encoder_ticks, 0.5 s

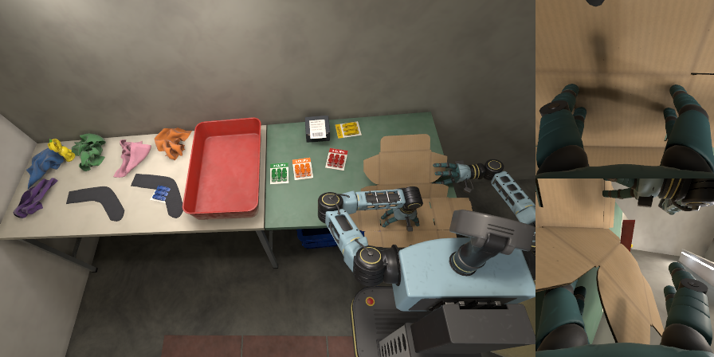R joints 35 36 -38 68 134 -76 -104, 532 -116 105, 1 100 -9, -14 9 99, 112, tips 18 -66 131, 19 66 131, -19 66 131, -19 -66 131. L joints 70 27 -93 113 67 -86 -3, 371 32 14, 1 0 -100, 0 100 0, 112, tips 19 67 130, 19 -68 130, -19 -65 131, -19 66 131. Torso joints 667. Base. Camera -194 391 1390, 50 14 -85, 2 -99 -15
2446,2462,1620,2819,3570,1185,868,112,18,-66,131,19,66,131,-19,66,131,-19,-66,131,2844,2352,993,3331,2815,1069,2014,112,19,67,130,19,-68,130,-19,-65,131,-19,66,131,667,0,0,2048

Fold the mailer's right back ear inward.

2499,2478,1604,2719,3549,1112,939,112,18,-66,131,19,66,131,-19,66,131,-19,-66,131,2836,2351,988,3320,2813,1077,2013,102,19,63,132,19,-60,133,-19,-65,132,-19,60,133,666,0,0,2048
